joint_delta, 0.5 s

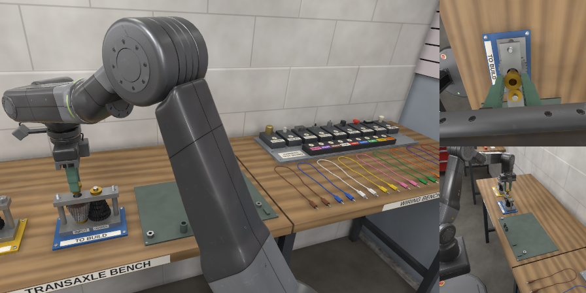R joints -38 38 65 0 77 -51, 551 295 135, 0 0 -100, 100 -3 0, 26. Torso joints 429. Base. Camera -138 215 564, 82 -36 -45, -38 -92 6

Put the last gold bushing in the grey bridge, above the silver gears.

R500505512500483500475 B500500500
